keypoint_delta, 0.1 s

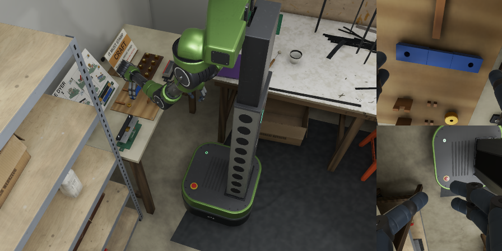R -15 1466 1243, 0 100 0, 95 0 -32, 27, tips 0 -22 146, 12 21 147, -12 22 146. L -362 1540 1390, 0 100 0, 27 0 96, 125, tips 0 71 145, 12 -71 147, -12 -70 147. Base. Camera 2369, -3 81 58, 100 4 0

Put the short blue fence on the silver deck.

R500500500496500502504500499t500501499i500500500m500500500 L500521499498500496501500505t500499500i500500500m500500500 B500500500
